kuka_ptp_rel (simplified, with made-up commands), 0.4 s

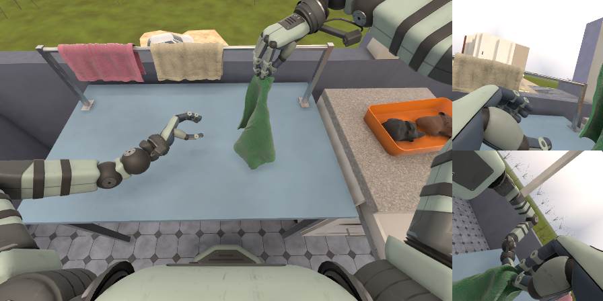R joints 125 30 57 68 -5 -87 -86, 495 -83 1213, -13 33 -93, -43 83 36, 2, tips 13 29 105, 18 43 106, 2 43 108, -10 39 103. L joints 94 58 45 123 -39 17 -45, 499 85 1025, 24 -92 -32, -94 -14 -30, 42, tips 12 -12 105, 18 -67 105, 4 -67 105, -11 -68 102. Torso joints 755. Base. Head 0 57. Camera 125 1 1475, 54 0 -84, 0 -100 0

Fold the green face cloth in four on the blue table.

R: GRIP(0.0)
L: PTP_REL {A1 -1.94, A2 -3.91, A3 2.54, A4 5.29, A5 -1.15, A6 15.66, A7 5.45}
